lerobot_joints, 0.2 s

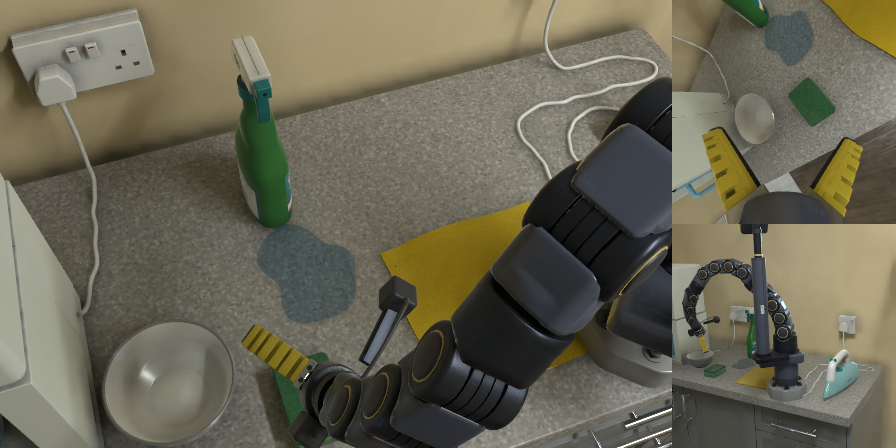R joints -64 14 -1 25 -43 18 12, 295 300 173, 48 -32 -82, -86 3 -51, 88. Camera 165 513 801, 24 -50 -83, -90 -44 0
{"j1.pos": -63.5, "j2.pos": 13.9, "j3.pos": -0.7, "j4.pos": 24.9, "j5.pos": -43.3, "j6.pos": 17.8, "j7.pos": 12.1, "grip.pos": 100}

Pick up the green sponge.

{"j1.pos": -65.9, "j2.pos": 15.9, "j3.pos": -1.4, "j4.pos": 24.7, "j5.pos": -47.5, "j6.pos": 18.6, "j7.pos": -3.0, "grip.pos": 100}
